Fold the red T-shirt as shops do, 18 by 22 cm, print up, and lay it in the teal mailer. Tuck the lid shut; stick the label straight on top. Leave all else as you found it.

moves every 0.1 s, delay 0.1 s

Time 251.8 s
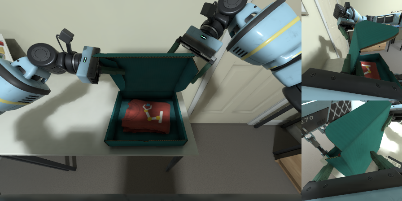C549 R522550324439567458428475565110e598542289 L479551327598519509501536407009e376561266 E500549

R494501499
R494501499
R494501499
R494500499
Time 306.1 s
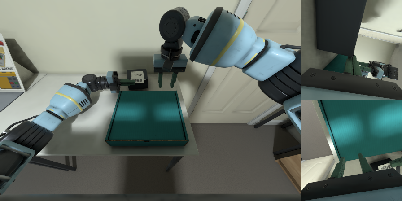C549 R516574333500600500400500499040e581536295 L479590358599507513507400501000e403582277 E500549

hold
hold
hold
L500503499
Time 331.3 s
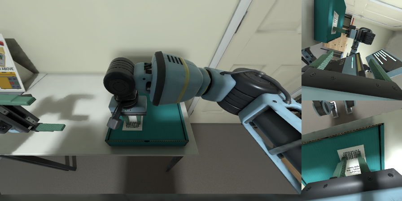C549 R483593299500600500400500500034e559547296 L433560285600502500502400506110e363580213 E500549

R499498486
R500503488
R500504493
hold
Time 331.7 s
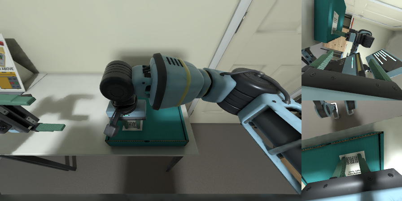C549 R483592294501600500400501499035e559547296 L433560285600502500502400506110e363580213 E500549

hold
hold
R500501500
R500502500
hold
hold
R500503500
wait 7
R500502500
R500501500
R500499500
R500496500
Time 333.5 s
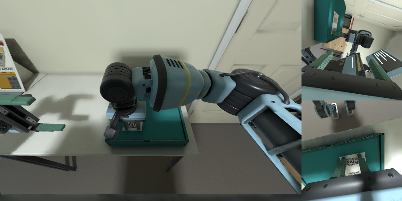C549 R483593294500600500400500499035e559547296 L433560285600502500502400506110e363580213 E500549

R500492500
R500488500
R500485500
R501483500500500500515
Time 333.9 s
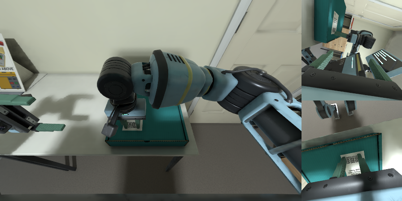C549 R483589294501600500400501499035e559546296 L433560285600502500502400506110e363580213 E500549

R508479500e509477500
R516475501500500500529e517473500
R524471501e524478499
R531472500499500500511e531478497
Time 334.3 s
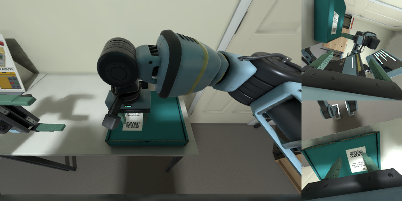C549 R487579294501600500400501499064e562538297 L433560285600502500502400506110e363580213 E500549

R534475500e533481496
R534482500499500500508e534484494
R535485500e534486493
R537485500500500500508
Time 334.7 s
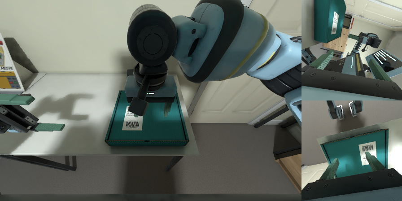C549 R502569294500600500400500499082e576530295 L433560285600502500502400506110e363580213 E500549

R541489499e538492488
R543489499500500499507e543486483
R546490499e544489480
R547492498499500500507
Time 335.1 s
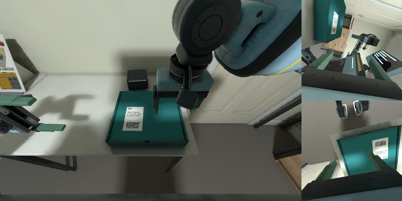C549 R520564294500600500400500499097e593525289 L433561286600502500502400506110e363580213 E500549

R548492498
R548495498500500499505
R543496499500500499500
R535498499e527502478
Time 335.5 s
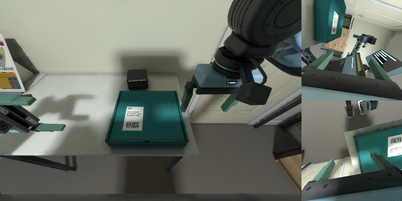C549 R541561293500600500400500499109e612526279 L433560286600502500502400506110e363580213 E500549

R524499499
R514500499
R506500500
hold
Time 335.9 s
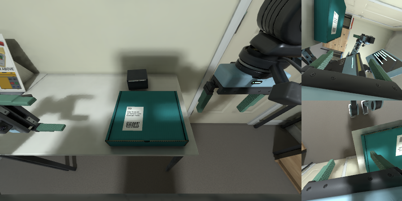C549 R550561293500600500400500499109e621528272 L433561286600502500502400506110e363580213 E500549

R500500500
R500500500
hold
hold
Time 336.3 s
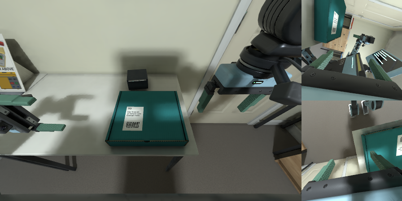C549 R550561293500600500400500499109e621528272 L433561286600502500502400506110e363580213 E500549

hold
hold
hold
hold
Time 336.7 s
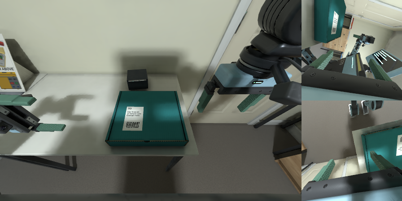C549 R550561293500600500400500499109e621528272 L433561286600502500502400506110e363580213 E500549

done
